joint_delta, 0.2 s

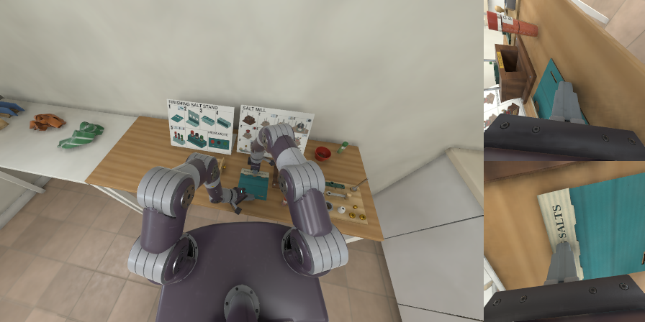R joints -11 64 18 70 1 30 -67, 506 -104 23, -4 0 -100, -97 23 4, 0. L joints -19 45 71 65 121 54 -90, 347 -71 15, 16 -78 -60, -15 58 -80, 0. Torso joints 808. Base. Camera 11 -3 853, 57 -2 -82, -4 -100 0

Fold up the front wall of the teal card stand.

R499514500491499500501501 L495510495494505486507501 T499 B500500500
